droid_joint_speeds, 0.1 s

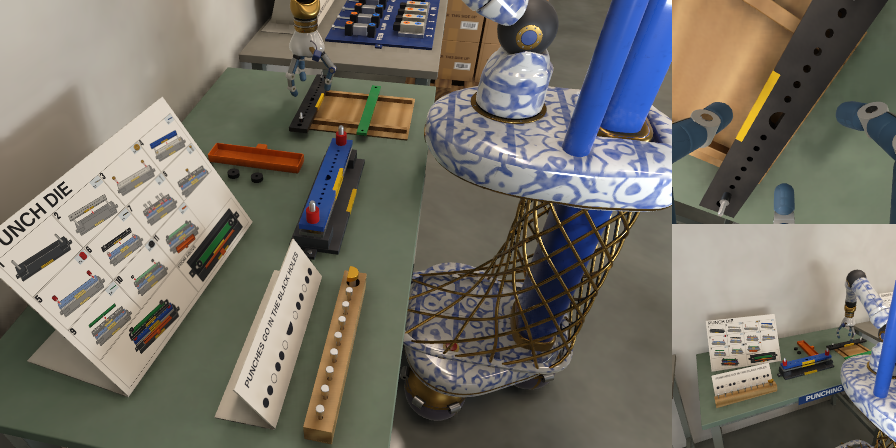R joints 0 52 -31 87 32 50 -42, 555 -182 895, -1 1 -100, 100 0 -1, 86, tips 0 -51 147, 45 26 147, -44 26 147. Torso joints 592. Base. Camera 227 1063 1530, 15 -73 -66, -98 -20 0

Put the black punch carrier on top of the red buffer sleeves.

[0.01, 0.02, 0.01, -0.01, 0.01, -0.01, 0.00, 0.39, 0.000, 0.000, 0.000, 0.000, 0.000, 0.000, 0.000, 0.000, 0.000, 0.000, 0.000, 0.000, 0.00]
